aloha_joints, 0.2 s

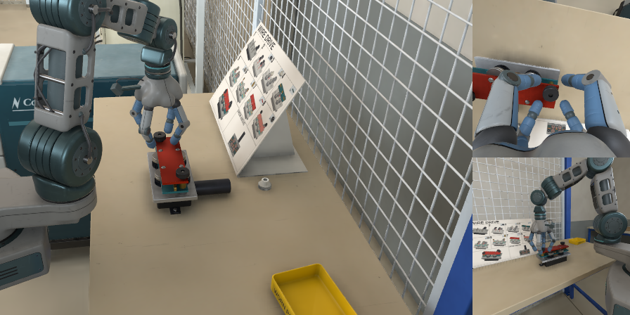R joints 21 -53 7 116 1 57 -3, 493 109 109, 0 -1 -100, 83 56 0, 58, tips 0 -39 158, 39 0 158, 0 38 158, -38 0 157. Torso joints 578. Base. Camera 24 -908 773, 48 69 -54, 84 -54 6
[0.364, -0.918, 0.115, 2.029, 0.014, 1.000, -0.052, 0.36, 0.000, -0.039, 0.158, 0.039, 0.000, 0.158, 0.000, 0.038, 0.158, -0.038, 0.000, 0.157, 0.578, 0.000, 0.000, 0.000]

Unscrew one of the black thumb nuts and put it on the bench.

[0.354, -0.894, 0.101, 2.030, -0.003, 1.013, 0.066, 0.36, 0.000, -0.038, 0.158, 0.039, 0.000, 0.158, 0.000, 0.038, 0.158, -0.039, 0.000, 0.158, 0.577, 0.000, 0.000, 0.000]
